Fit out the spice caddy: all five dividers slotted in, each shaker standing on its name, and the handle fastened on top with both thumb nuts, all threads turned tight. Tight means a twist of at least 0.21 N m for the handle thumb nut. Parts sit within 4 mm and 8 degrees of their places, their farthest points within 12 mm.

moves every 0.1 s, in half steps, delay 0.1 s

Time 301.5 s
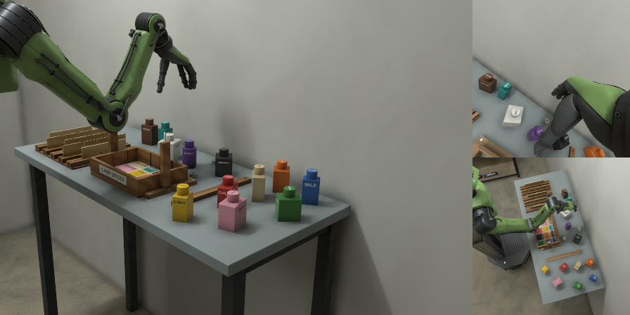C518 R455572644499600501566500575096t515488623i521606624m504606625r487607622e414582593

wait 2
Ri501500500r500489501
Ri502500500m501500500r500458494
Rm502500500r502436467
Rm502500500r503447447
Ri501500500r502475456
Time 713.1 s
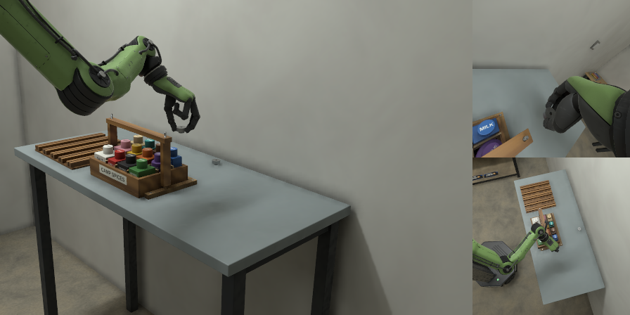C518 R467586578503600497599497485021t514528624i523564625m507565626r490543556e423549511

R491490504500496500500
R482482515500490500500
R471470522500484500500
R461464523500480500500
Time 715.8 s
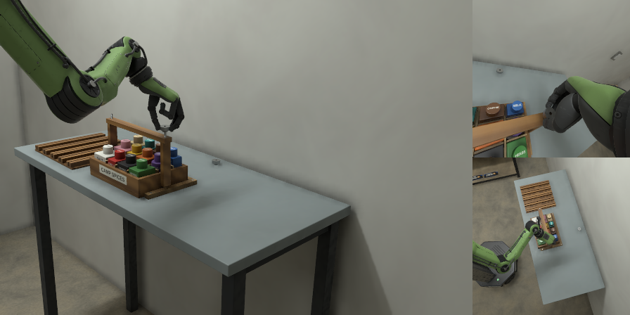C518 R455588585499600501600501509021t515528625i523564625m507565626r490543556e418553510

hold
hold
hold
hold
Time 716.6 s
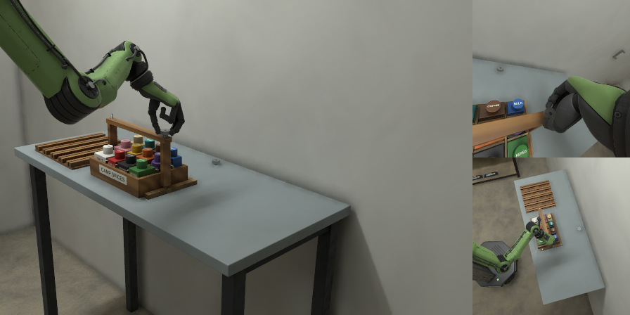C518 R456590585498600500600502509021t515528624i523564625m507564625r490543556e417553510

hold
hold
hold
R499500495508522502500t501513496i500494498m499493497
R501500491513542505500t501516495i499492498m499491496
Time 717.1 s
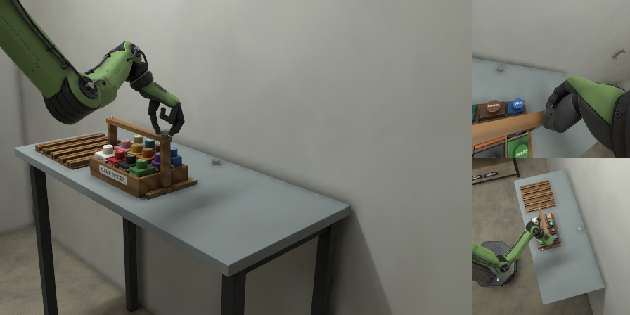C518 R455590585498600501600502508021t515529624i524564625m507565625r490543556e417553510

R501500491514552508500
R500500493508554510500m500493498
R501500494503554511500
R500500496501550510500t501512497i499494498m500495498
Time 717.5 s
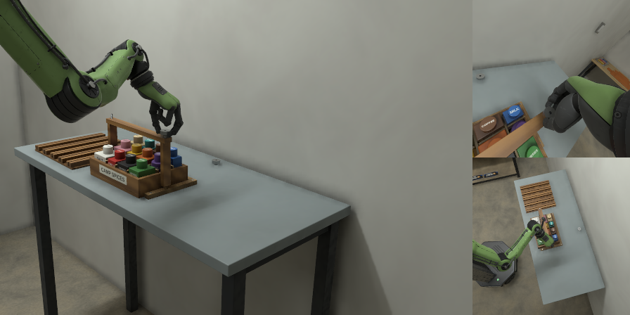C518 R455590585495599511596508473019t515529624i524564625m506563625r490543556e417554513

R498500496499530506500t500505499i500498499m500499499
R498500496499502502500t500500499i500501500m500501500
R498498496497464494500t500499499i500503500m500503500
R498498499495434488500t500498499i500504500m500504500
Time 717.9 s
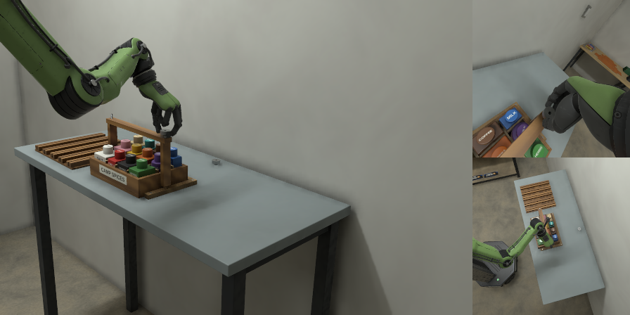C518 R455591585493599511591511460022t516527624i525565625m506563624r490543556e416553518

R496498502488418484500t500497500i500505500m500505500
R497500505481414484500
R495500509475414483500r500499502
R492502509470414480500i499501500r500499505
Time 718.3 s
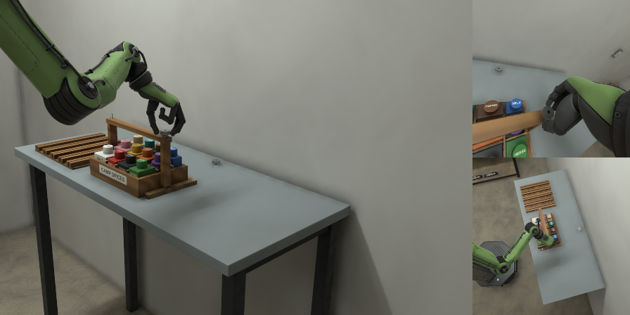C518 R455590584501600499599500515030t515524624i525570625m506568624r490543556e418553509

R492500507469416477500i499500500m500501501r500497506
R491502504470422476500r500498507
R494500503482448483500m500501501r500499505
R497502501r500500504
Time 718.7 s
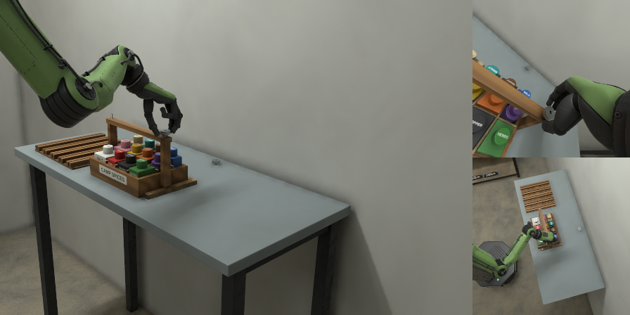C518 R455590585521596484574495567031t515524624i524570625m506570625r490540563e418553503

hold
hold
R500502504t500503500i500496500m500495500
R503502506t500509500i500495500
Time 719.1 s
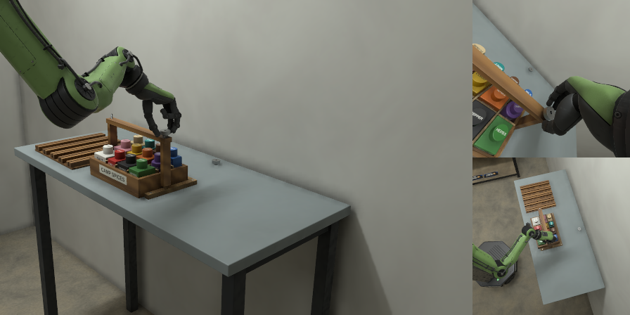C518 R455590585523596484571494570031t515524624i524570625m506570626r490540566e418553502

Rt500504500i500495500m500494500
R501500503502504501500t500499500i500495500m500494500
Ri500495500
R503500502502510504500t500505499i500499500m500498499
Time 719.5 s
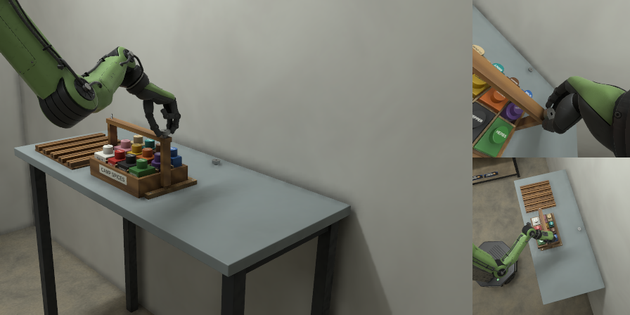C518 R455591586522596485573494569023t515526624i524564625m506564626r490540566e418553503

R505500499512536512500t501513498i499498499m500497498r500500498
R505498496525566521500t501519495i499496498m500495497r500500497
R506498494531582523500t502516496
R507498495529584522500t502516496i499495498m500493497r500500497
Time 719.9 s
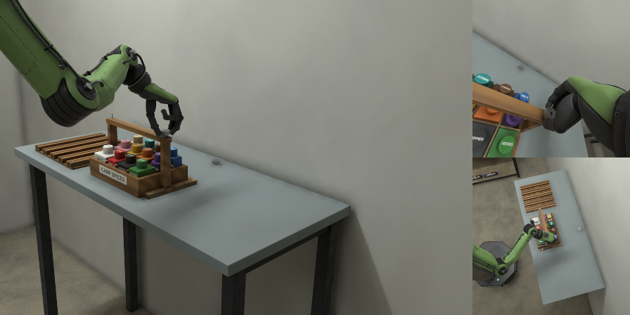C518 R455591586508599491590496542020t514528624i523563625m506564625r490540564e418553505

R506498494527584518500t502512497i499496499r500500497
R506500494523586516500t502511497i499497499m500495498
R503500495514586515500t502513496i500497499r500500497
R502500497507580516500t501509498i500498499m500497499
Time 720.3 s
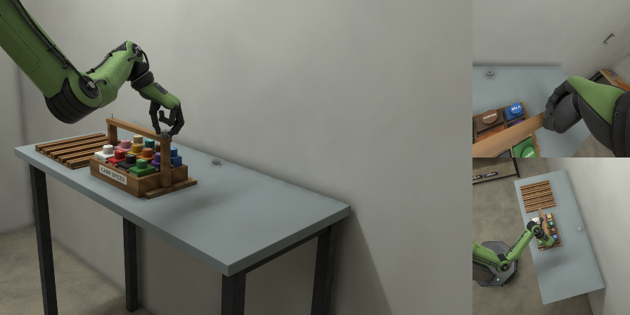C518 R456591585495600509598506484020t515527624i523562625m507563624r490540560e417553512

R501500498502548508500t500503499i500499500m500499500r500500501
R500500500501510503500t499499500i500501500m500501500
R500498500499464495500t500498500i500503500m500502500
R497498501495434488500t500497500i500504500m500503500
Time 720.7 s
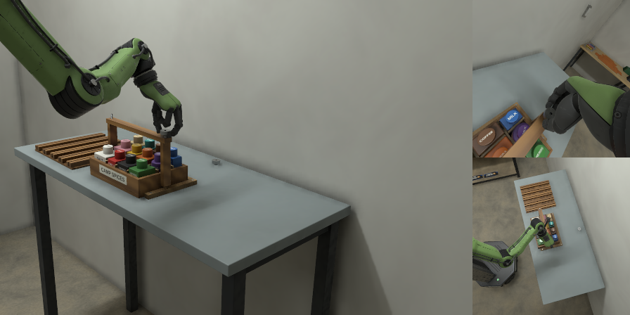C518 R456591585493599512591511460023t515526625i523563625m507564625r490540561e416553519

R496500502488418484500t500496500i500505500m500504500
R495500504482414483500
R495500509475414483500t500499500m500503501r500500502
R492502509470414480500t500507500i500498501m500497501r500500505
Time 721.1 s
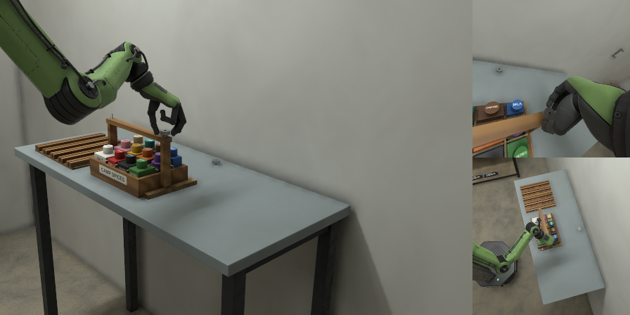C518 R456591585501600500599500516031t515522625i523568625m507568625r490540561e418553509

R493502508469416477500
R493502505471422474500i500497501m500495500
R495500501482452483500t499501500i500495500m500494500
R500500500498490496500t499505499i500499500m500499500
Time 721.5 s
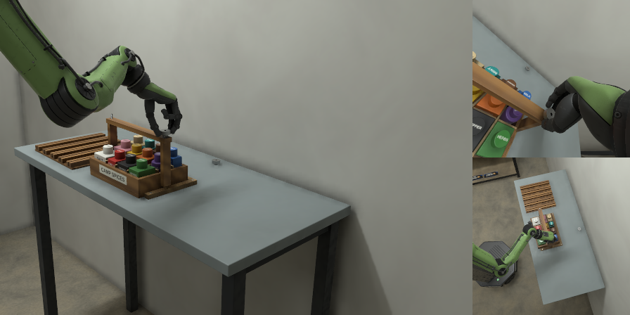C518 R455591586521597485574494567024t516526625i524565626m507565626r490540566e418553504

R504500500514534513500t500510497i500497498m499497498r500500499
R505500499525566521500t501512497m499497498r500500497
R506500497530582524500t501510498i500498499
R506498497531588523500t503510498i499497500m500497499r500500497
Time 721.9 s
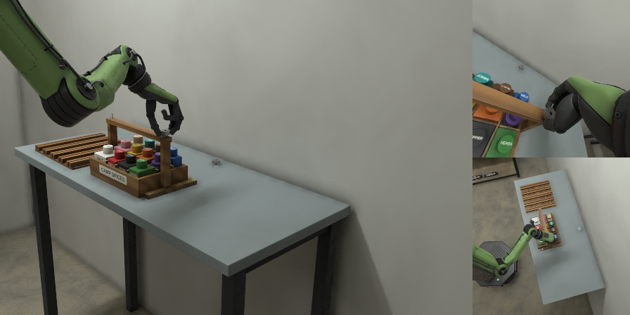C518 R455591585509599491590496544021t514527624i524564624m506563625r490541564e418553505

R506498494528588519500t503512497i499496499r500500497
R505500496523588516500t504513497i499495499m500496499
R505500496516588516500t504515496i499494498m500495498r500500497
R504498498507580516500t503512497i499496499m500497499
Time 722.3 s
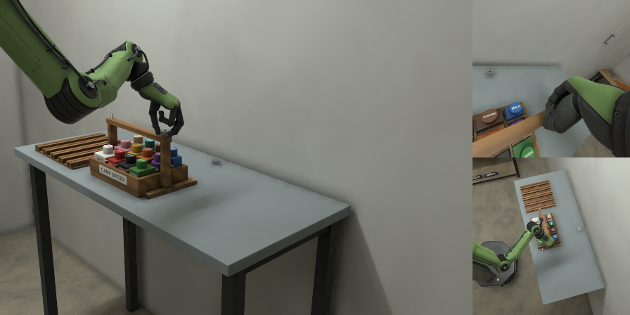C518 R456591585495600508599506484020t515528625i523563625m506562624r490541561e417554511

R503498499501550510500t501504499i500499500m500499500r500500501
R502498501501512503500t500499500i500501500m500502500
R502498501500468493500t500498500i500503500m500503500
R499498502495434488500t500497500i500504500m500504500
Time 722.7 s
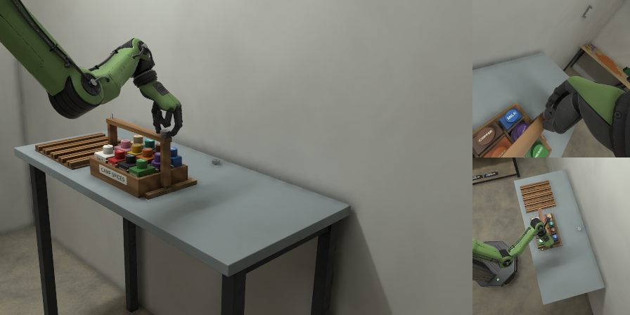C518 R456591585493599511591511460023t514526625i523564625m506563624r490540561e416553519

R495500504487418486500t500497499i500504500m500504500
R494500506481416484500
R495500509476416481500t500499500i500502501m500503501r500500502
R493502508472414481500t501506500i500497500m500497501r500500505
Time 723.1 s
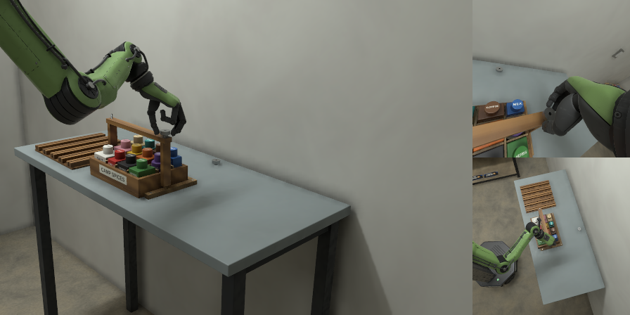C518 R456591585500600499599500516030t514522624i523568625m506568624r490541561e417553510

R492502507469416477500t501511500i500496500
R493502505470422476500t501506500i500495500m500495500
R495500501482452483500t500499500i500496500m500495500
R499500502498490496500i500496501m501500500
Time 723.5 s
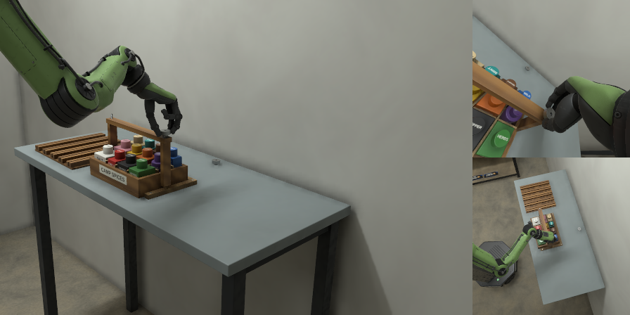C518 R455591586521597484574495567023t516527625i523564625m506565626r490541566e418553504

R504500500514534513500t499508498i500499499m500498498r500500499
R506500497525566521500t500515496i500497498m500496497r500500497
R506500494530582524500m500495498
R506498494531586523500t502511497i499498499m500496499r500500497
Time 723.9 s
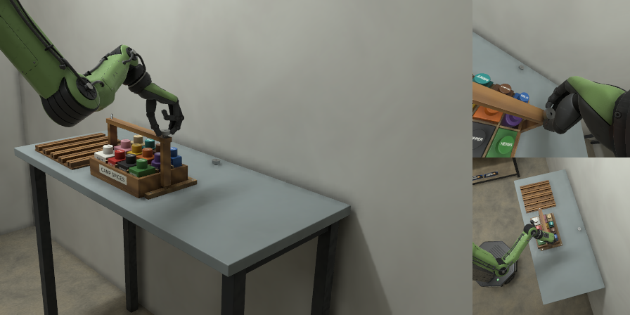C518 R455591586509599491590496543021t514528624i524563625m506564625r490541564e418553505

R506498494527586518500t503512498i499497500m500495499r500500497
R506500494522586518500t503513497i499496499m499494498
R503500495514586515500t503515496i499495498r500500497
R502500497507580516500t502512497i499496499m500496499
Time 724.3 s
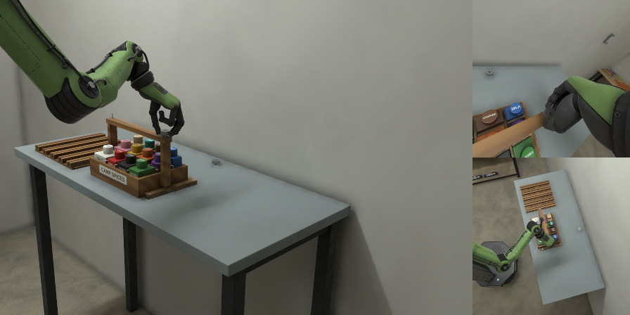C518 R456591585495600508598506484020t515528624i524563625m506563624r490541561e417553512

R501500498502548508500t501504499i500499500m501499500r500500501
R500498500499508502500t500499500i500501501m501501501
R500498500499464495500t500498500i500503500m500503500
R499500502495434488500t500497500i500504500m500504500
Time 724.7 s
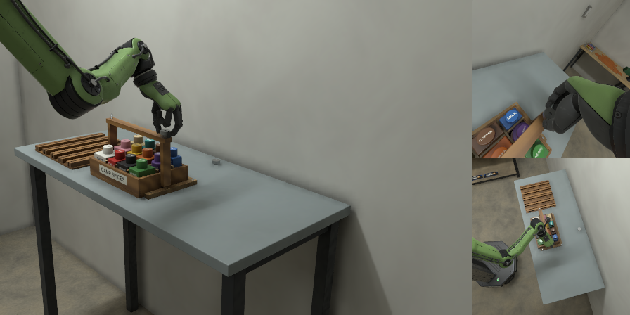C518 R456591585493599511591511460023t515526625i524564625m506564625r490541561e416553519

R498500503488418484500t500496500i500504500m500504500
R496500507482414483500i500503500m500503500
R495500509475414483500
R493502508470416480500i500502500m500501500r500500501
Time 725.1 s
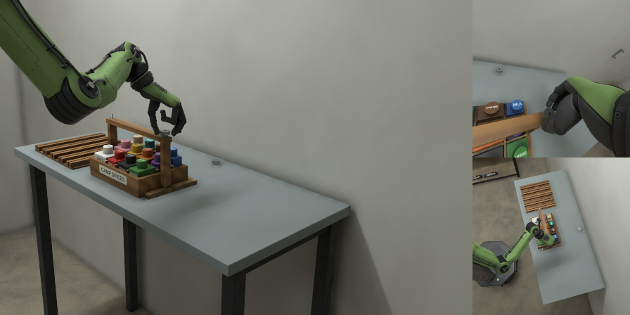C518 R456591585501600500599499516031t515522625i524568625m506568625r490541562e418553509

R492502507469416477500t500501499m500501500r500500503
R490502506472420477500r500500503
R494502503482448483500t500501500m500501501r500500503
R497500501
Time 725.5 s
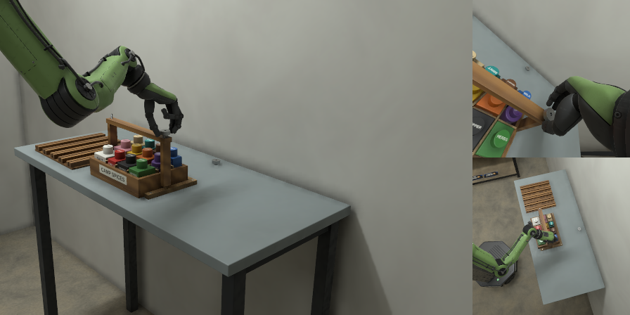C518 R455591586521597485574494567032t515523624i524570625m506569625r490541564e418553504

hold
hold
hold
hold
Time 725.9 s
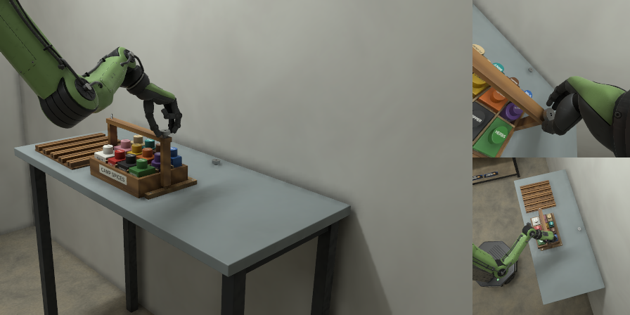C518 R455591586523596485571494570032t515523624i524570625m506570626r490541566e418553503

Rt500506500i500496500m500494500
hold
Ri500495500m500494500
Rt500500499i500495500m500495499
Ri500495500
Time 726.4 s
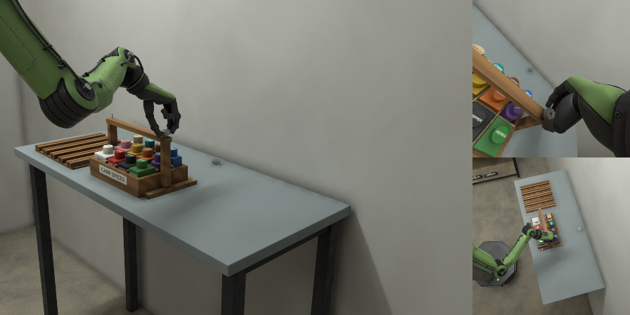C518 R455591586523596485572494570024t515526625i524565625m506564626r490541566e418553503

R500502500t500504499i499500500m500498499
Rt501512498i499499499m500496498r500500499
R498500499t501518496i499496498m500494497r500500497
Rt501518495i500494498m499493497
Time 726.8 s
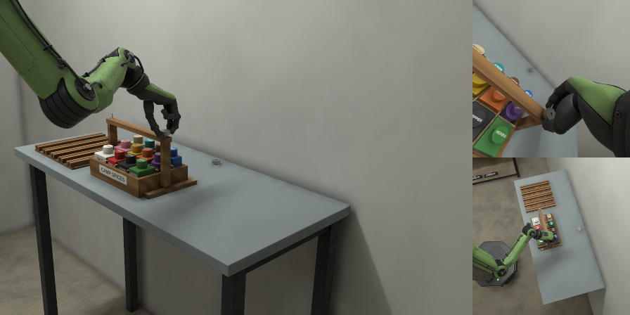C518 R455591586523596485572494570022t515527624i523563625m506563625r490541565e418553502

R501500503500502500500m499492497r500500497
R501500503501504503500t501516496m499491497r500500497
hold
R503498499508520507500r500500497
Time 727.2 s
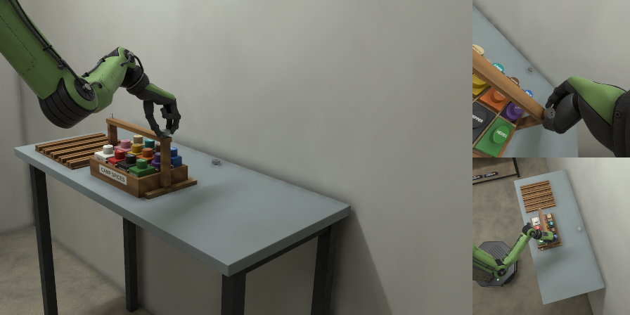C518 R455591586522596484573495568020t515528624i524562625m506563625r490541561e417554503

R506498497519552516500
R509498496528576523500t501513496i499496499m500493497r500501497
R507498495531584523500t501511497i499498499m500494497
R507500492528584519500m500494498r500501498
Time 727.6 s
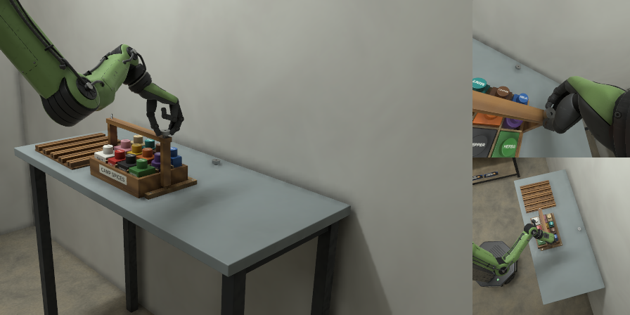C518 R455591586506600493593497536020t515528624i524562625m506563625r490541558e418553506

R504500493525586517500r500501498
R504500493518586517500
R503500495510586515500r500501499
R500500496505566512500t500506499i500499500m500497499
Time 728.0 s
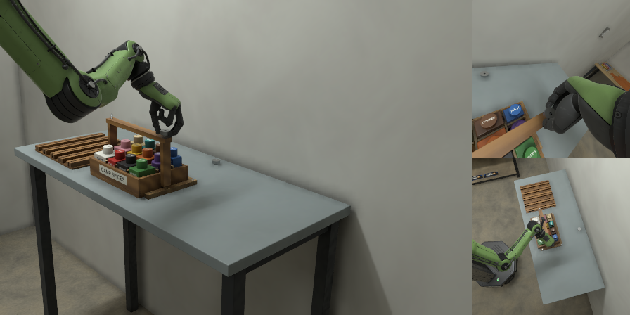C518 R456591585494599509597508476020t515527624i524562624m506563625r490542556e417553513

R499500497501530505500t500501500i500501500m500501500r500499501
R498500499499486497500t500499500i500502500m500502500r500499501
R499498502496446491500t500498500i500503500m500503500
R498498503492422486500t500497499i500504500m500504500
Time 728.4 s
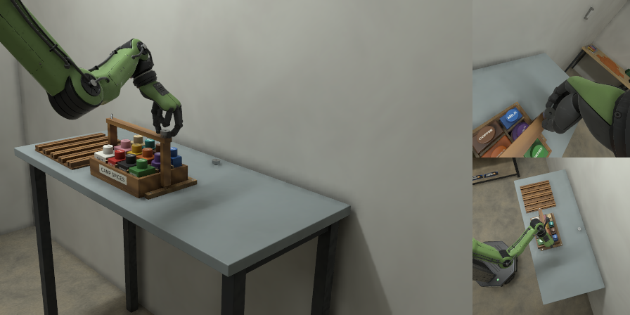C518 R456591585493599511593510465024t516525625i524564624m506564625r490542556e416553518

R497500505486414485500t499497499i500503500
R496500507478414482500m500504500r500500501
R495500509473414482500t500499500i500502500r500499505
R493500508471416478500t500509500i500498501m500496500r500498509
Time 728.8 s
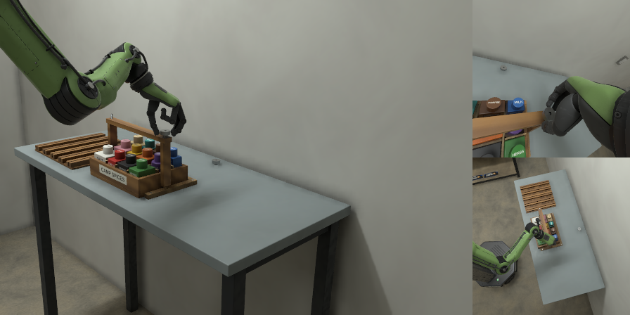C518 R456591585502600497597499523031t515522624i524567624m506569625r490542557e418553509

R490502506470416476500t500511500i500498501m500496500r500499508
R491502504477436480500t500507500m500496500
Rt499497500i500495500m500496500
R503500502504512505500i500495500m501500500
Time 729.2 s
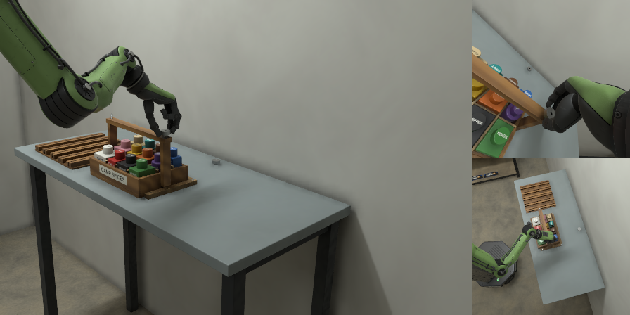C518 R455591585522596484573494568023t516528625i524566625m506566625r490540566e418553503

R507500500519552518500t500505499i500499499m500499499
R505500496528576523500t501512498i499498499m500497499r500500498
R504498493531584523500r500500497
R506498494530586520500t502512497i499497499m500497499
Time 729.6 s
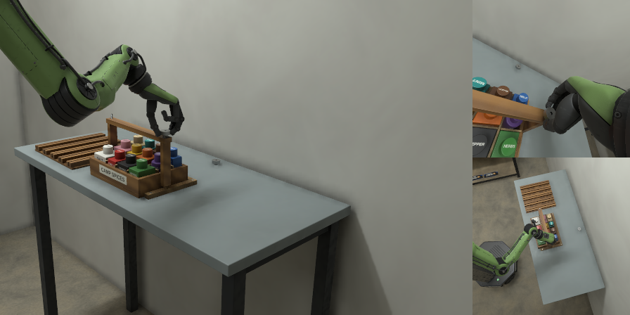C518 R455591585506600493593497536022t514527624i524564625m506564625r490541565e418553506

R506498494525586517500t502512497i499495498m500495498r500500497
R506500494518586517500r500500497
R505498496510586515500t502514496i499494498
R502498497505566512500t501507499i500498500m500498500r500500499
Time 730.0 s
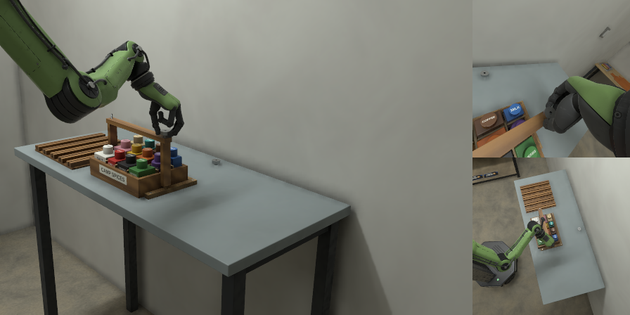C518 R456591585494599509597508477021t514528624i523563624m506563624r490541561e417554513

Rt500501500i500501501m500501501r500500502
R501498498499486497500t500499500i500502500m500502500
R500498500496448491500t501498500i500503500m500503500
R498498503492424486500t501497500i500504500m500505500
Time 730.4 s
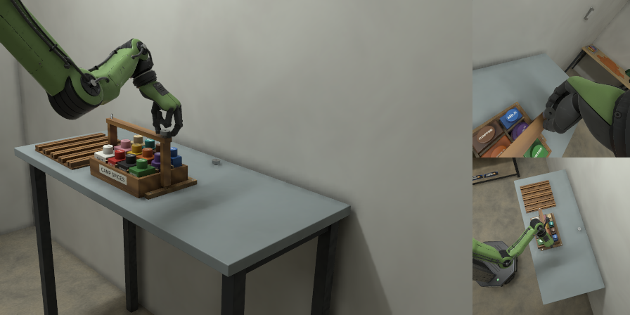C518 R456591585494599511593510465024t514525625i523564625m506564625r490541562e416553518

R497500505486414485500m500504500
R496500507478414482500
R493502508472414481500i500502500m500501500r500500502
R492500509471416478500t501508500i500496501m500497501r500500504
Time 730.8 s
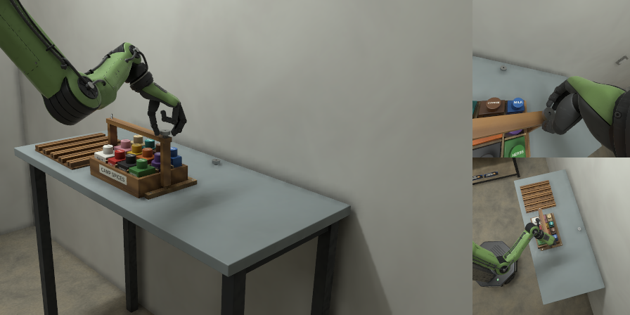C518 R456591585502600497597499523030t514523625i523568625m506569625r490541563e418553508

R492502507470416476500
R492502502477436480500i500495500m500496500r500500502
Rt500501499i500495499m500495500
R502500501504514505500t499504499i500497499m500499500
